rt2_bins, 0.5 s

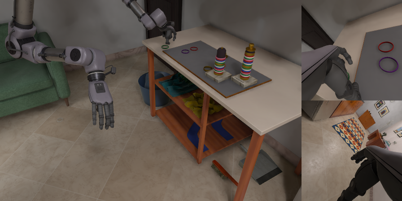R 298 -289 766, -8 -23 -97, 89 -46 3, 96, tips 15 -12 123, 26 105 124, 5 106 125, -16 106 122, -40 102 103. L 138 529 721, 13 0 -99, 14 -99 2, 32, tips 15 -14 110, 24 -78 111, 5 -44 74, -11 -40 66, -27 -38 59. Base. Camera 855 -779 1363, -45 66 -59, 84 54 -4

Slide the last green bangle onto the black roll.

0 128 128 128 128 128 128 0 128 128 128 128 128 128 128 128 128 128 128 128 128 128 128 83 146 109 129 152 161 168 128 128 128 128 128 128 128 128 128 128 128 128 128 128 128 128 128 128
